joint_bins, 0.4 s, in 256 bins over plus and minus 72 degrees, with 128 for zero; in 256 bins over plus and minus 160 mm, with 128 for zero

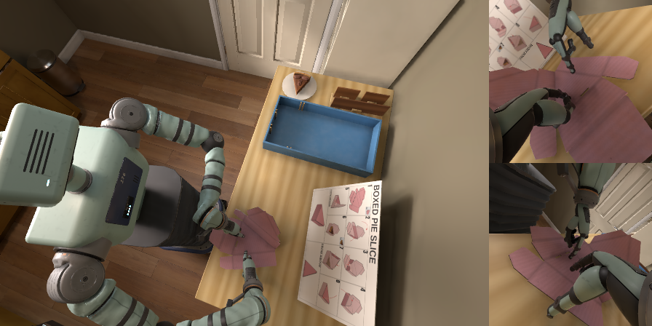R joints 41 41 -30 80 127 -103 -35, 458 -177 28, -13 9 -99, -12 99 11, 46, tips 13 0 106, 13 81 106, 5 37 61. L joints 55 15 -65 104 64 -116 112, 384 -59 17, -15 3 -99, -97 19 15, 0, tips 27 -66 79, 23 -93 102, 4 -34 54. Torso joints 288. Base. Camera 505 -107 971, -10 33 -94, 99 11 -6

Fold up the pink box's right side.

128 127 128 126 127 128 126 146 128 125 127 127 128 124 128 128 129 128 128 128 127 128 129 127 0 128 128 128 128 128 128 128 128 128 128 128 128 128
